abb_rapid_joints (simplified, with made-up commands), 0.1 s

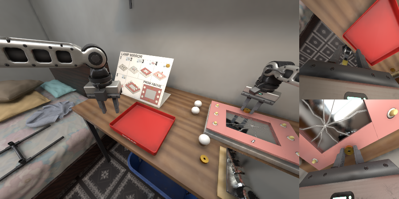R joints 98 44 -109 42 -76 85 -138, 562 -453 837, 0 0 -100, 72 70 0, 27. L joints 122 46 -117 108 110 -81 63, 421 199 901, 0 0 -100, 13 -99 0, 42. Torso joints 286. Base. Head 6 36. Camera 127 9 1176, 81 8 -58, 10 -100 0
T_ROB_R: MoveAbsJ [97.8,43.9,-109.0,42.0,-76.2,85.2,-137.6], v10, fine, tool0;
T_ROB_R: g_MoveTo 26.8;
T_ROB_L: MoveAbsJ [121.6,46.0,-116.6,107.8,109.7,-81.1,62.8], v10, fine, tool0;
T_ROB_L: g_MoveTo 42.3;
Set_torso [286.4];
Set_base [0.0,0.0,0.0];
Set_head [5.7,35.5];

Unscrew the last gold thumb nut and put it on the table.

T_ROB_R: MoveAbsJ [97.2,44.2,-107.3,42.3,-77.5,85.6,-163.2], v80, fine, tool0;
T_ROB_R: g_MoveTo 16.4;
